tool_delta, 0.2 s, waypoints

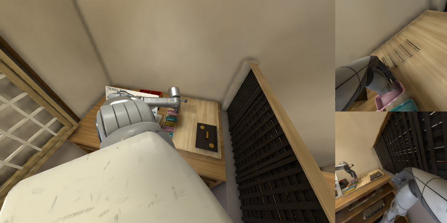R 151 639 -191, -37 52 77, 85 -14 50, 104, tips 9 -10 133, 25 112 135, 6 113 135, -11 113 131. L 72 697 630, -6 97 -23, -23 -24 -94, 0, tips 17 -43 135, 25 -58 134, 6 -56 133, -11 -44 71. Base. Head 64 48. Camera 764, 0 75 66, 100 0 0

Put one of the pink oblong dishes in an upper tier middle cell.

R500501500501501500500t500500500i500500500m500500500r500500500 L500509463500501501500t503487496i498506497m499506496r500500500 B500500500 E498500
